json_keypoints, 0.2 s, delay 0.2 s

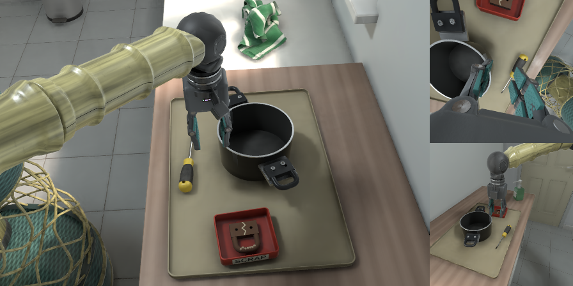R 705 -26 138, 1 0 -100, -97 -23 -1, 45. Camera 845 -688 836, -13 67 -73, 99 14 -5
{"arm": {"points": [703.3, -25.8, 257.9, 736.8, -18.5, 138.3, 673.3, -33.7, 137.5]}}

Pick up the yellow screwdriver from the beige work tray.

{"arm": {"points": [644.2, -13.9, 235.0, 677.3, -10.3, 115.2, 612.5, -17.2, 114.8]}}
